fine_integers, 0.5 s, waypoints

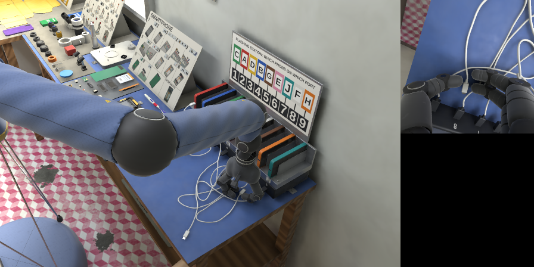R 711 -629 3, 1 4 -100, -39 92 3, 16, tips 0 -20 159, 15 18 160, -15 19 160. Base. Camera 107 -1206 1001, 45 60 -66, 81 -59 1
71086,-62928,328,-6267,30584,611,1603,0,-2006,15862,1517,1763,16032,-1517,1931,16037,0,0,0

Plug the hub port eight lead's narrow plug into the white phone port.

71913,-62735,260,-7047,30406,599,1634,0,-1929,15916,1517,1750,16050,-1517,1895,16045,0,-2,-8
